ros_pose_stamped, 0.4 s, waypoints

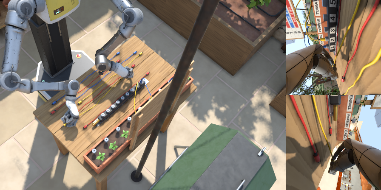R 577 -418 40, 0 -82 -57, 100 0 0, 0, tips 18 40 122, 19 64 124, 7 49 67, -11 47 59. L 576 135 40, -1 82 -57, -100 -1 0, 0, tips 18 -40 123, 19 -63 124, 7 -49 67, -11 -47 59. Base. Camera 1229 -707 1708, -25 41 -88, 72 68 11
right_pose: {position: {x: 0.5773, y: -0.4179, z: 0.0401}, orientation: {x: 0.626, y: 0.628, z: -0.327, w: 0.328}}
right_gripper: {position: 0.0002}
right_thumb: {thumb_x: 0.0180, thumb_y: 0.0402, thumb_z: 0.1222}
right_index: {index_x: 0.0186, index_y: 0.0637, index_z: 0.1236}
right_middle: {middle_x: 0.0073, middle_y: 0.0494, middle_z: 0.0672}
right_ring: {ring_x: -0.0109, ring_y: 0.0470, ring_z: 0.0595}
left_pose: {position: {x: 0.5758, y: 0.1346, z: 0.0400}, orientation: {x: -0.631, y: 0.624, z: 0.327, w: 0.326}}
left_gripper: {position: 0.0000}
left_thumb: {thumb_x: 0.0179, thumb_y: -0.0400, thumb_z: 0.1225}
left_index: {index_x: 0.0186, index_y: -0.0633, index_z: 0.1240}
left_middle: {middle_x: 0.0073, middle_y: -0.0490, middle_z: 0.0674}
left_ring: {ring_x: -0.0108, ring_y: -0.0466, ring_z: 0.0595}
base: {forward: 0.0000, left: 0.0000, turn_left: 0.000}

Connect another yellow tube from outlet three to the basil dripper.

right_pose: {position: {x: 0.5803, y: -0.4123, z: 0.0461}, orientation: {x: 0.636, y: 0.628, z: -0.314, w: 0.320}}
right_gripper: {position: 0.0000}
right_thumb: {thumb_x: 0.0190, thumb_y: 0.0541, thumb_z: 0.1161}
right_index: {index_x: 0.0209, index_y: 0.0512, index_z: 0.1175}
right_middle: {middle_x: 0.0074, middle_y: 0.0489, middle_z: 0.0668}
right_ring: {ring_x: -0.0109, ring_y: 0.0476, ring_z: 0.0594}
left_pose: {position: {x: 0.5773, y: 0.1388, z: 0.0460}, orientation: {x: -0.643, y: 0.622, z: 0.316, w: 0.316}}
left_thumb: {thumb_x: 0.0189, thumb_y: -0.0542, thumb_z: 0.1165}
left_index: {index_x: 0.0211, index_y: -0.0493, index_z: 0.1170}
left_middle: {middle_x: 0.0074, middle_y: -0.0485, middle_z: 0.0670}
left_ring: {ring_x: -0.0108, ring_y: -0.0466, ring_z: 0.0605}
base: {forward: -0.0001, left: -0.0003, turn_left: 0.000}
